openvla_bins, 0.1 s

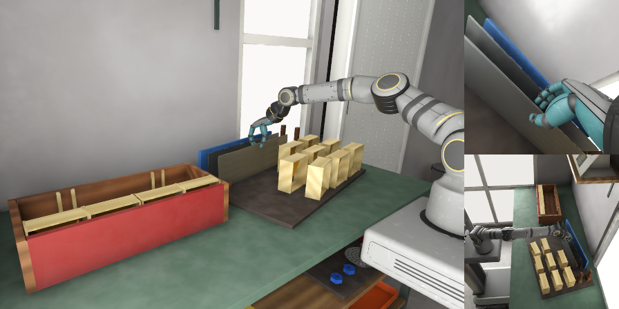R 94 -38 1135, -5 95 32, -76 -24 60, 19, tips 13 24 104, 20 55 105, 5 55 105. Base. Camera 428, 2 -95 -30

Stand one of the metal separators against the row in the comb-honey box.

128 128 128 128 128 128 69 128 128 128 128 128 128 128 128 128 128 128 128
